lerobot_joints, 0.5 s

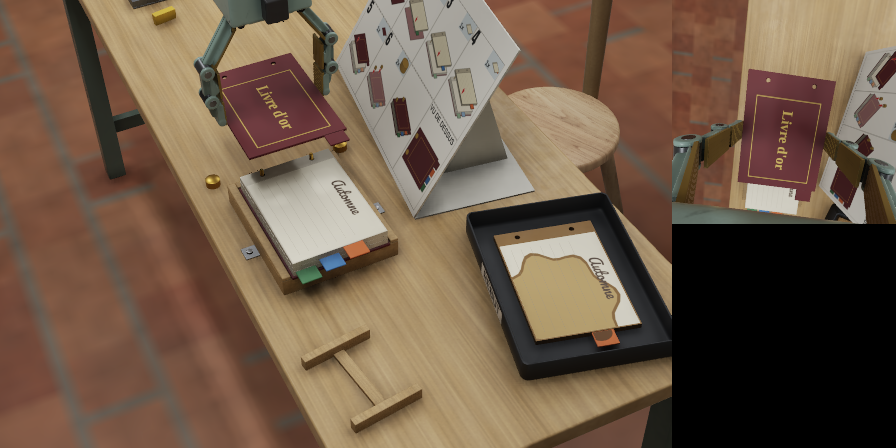R joints 33 51 74 -1 54 -122, 828 -517 144, 1 -2 -100, -100 0 -1, 149. Torso joints 167. Camera 1245 753 1130, -27 -68 -68, -91 41 -5
{"j1.pos": 32.7, "j2.pos": 50.7, "j3.pos": 73.8, "j4.pos": -0.7, "j5.pos": 54.5, "j6.pos": -122.1, "grip.pos": 85, "t1.pos": 166.6}

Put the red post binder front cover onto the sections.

{"j1.pos": 26.3, "j2.pos": 48.1, "j3.pos": 83.3, "j4.pos": -0.2, "j5.pos": 48.6, "j6.pos": -116.1, "grip.pos": 78, "t1.pos": 166.5}
